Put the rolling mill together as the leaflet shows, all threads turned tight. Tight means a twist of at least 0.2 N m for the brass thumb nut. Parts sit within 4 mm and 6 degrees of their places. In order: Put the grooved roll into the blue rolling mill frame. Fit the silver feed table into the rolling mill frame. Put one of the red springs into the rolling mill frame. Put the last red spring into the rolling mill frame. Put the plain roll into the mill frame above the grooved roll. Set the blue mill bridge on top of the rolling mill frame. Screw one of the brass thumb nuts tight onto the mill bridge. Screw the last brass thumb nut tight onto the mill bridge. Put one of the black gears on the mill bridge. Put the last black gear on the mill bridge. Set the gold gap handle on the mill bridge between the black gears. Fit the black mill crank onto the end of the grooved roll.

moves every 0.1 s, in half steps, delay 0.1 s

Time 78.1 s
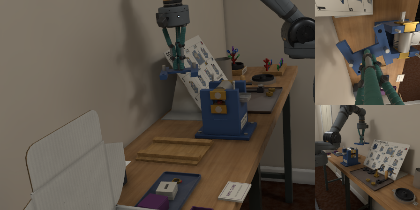C516 R509568597500600500596500529009e568493596

R538490484500464500500
R537492486498464499500
R535492485498464499500
R535494485498464499500
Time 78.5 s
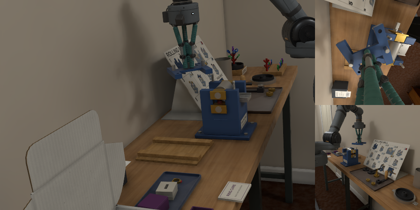C516 R517567593500600500584500555009e576490596

R536494483500462500500
R538494484501464498500
R538492484501464498500
R535492485498464499500
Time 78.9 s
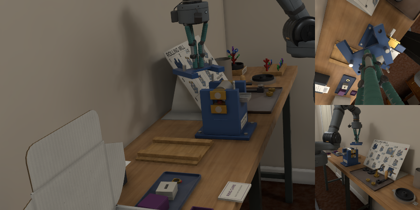C516 R525567590500600500565500576009e583486596

R535494485498464499500
R537494486500464500500
R538494484500464500500
R536492483498462499500
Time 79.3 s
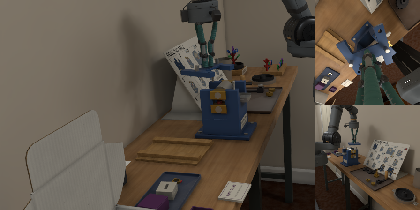C516 R532567587500600500541500591009e590484596

R533494484499464497500
R533496486501468498500
R526502489500474500500
R520510492498482499500
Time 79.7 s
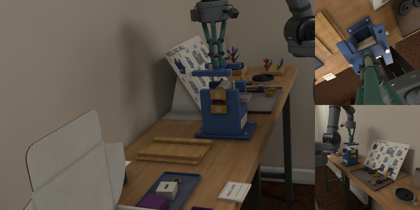C516 R540567583500600500515500599009e596482596

R511510497498490499500
R504504497
hold
hold
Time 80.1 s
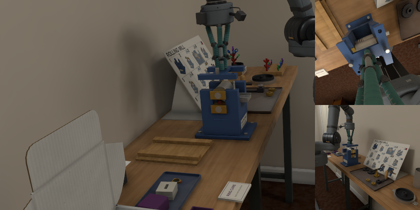C516 R542569582500600499506501600009e598482596

hold
R502496501
R502500501
R502504501
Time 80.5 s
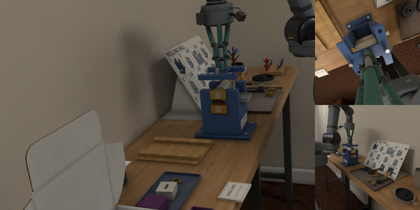C516 R543570582500600499506501600009e598482596

R502506501
R502506501
R503504499
R501504498
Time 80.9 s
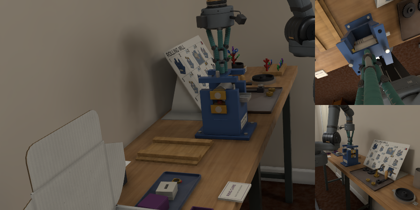C516 R543572582500600499506501600009e597482596

R500506500
R502506501
R502504501
R503504499
